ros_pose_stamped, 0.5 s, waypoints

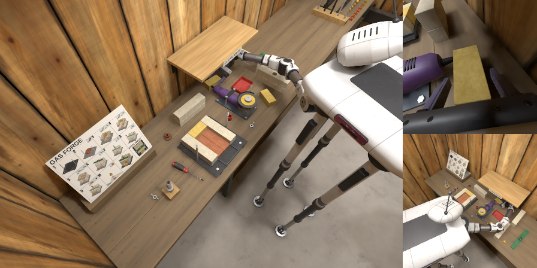R 855 195 36, -15 80 -59, 98 18 0, 80. Base. Camera -152 871 1252, 47 -26 -85, -50 -86 -1
pose: {position: {x: 0.8549, y: 0.1949, z: 0.0364}, orientation: {x: -0.572, y: -0.684, z: -0.290, w: 0.349}}
gripper: {position: 0.0797}
base: {forward: 0.0000, left: 0.0000, turn_left: 0.000}

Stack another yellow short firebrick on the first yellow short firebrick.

pose: {position: {x: 0.8551, y: 0.1950, z: 0.0405}, orientation: {x: -0.573, y: -0.683, z: -0.290, w: 0.348}}
gripper: {position: 0.0427}
base: {forward: 0.0000, left: -0.0001, turn_left: 0.000}
